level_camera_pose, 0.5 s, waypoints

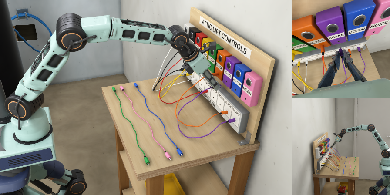R 269 624 1038, 58 79 20, 32 0 -95, 13. Base. Camera 823, 0 55 83, 100 0 0
R567656509558579520532500405013 B500500500

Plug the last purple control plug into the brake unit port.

R569652510559578519531500405000
